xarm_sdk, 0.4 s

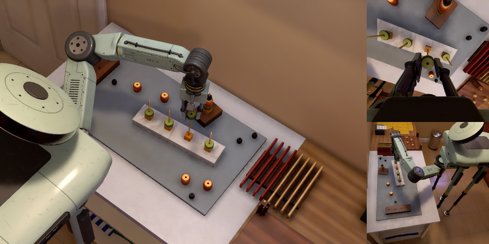R 618 -144 188, 0 0 -100, 44 -90 0, 29. Base. Camera -278 -679 1649, 48 30 -82, 60 -80 6
arm.set_servo_cartesian([618.2, -143.7, 188.4, -179.9, 0.0, 25.9])
arm.set_gripper_position(207)
base.move(0.0, 0.0, 0.0)

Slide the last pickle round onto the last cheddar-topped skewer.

arm.set_servo_cartesian([614.5, -145.4, 158.1, -179.9, 0.0, 26.0])
arm.set_gripper_position(189)
base.move(-0.2, 0.1, 0.0)
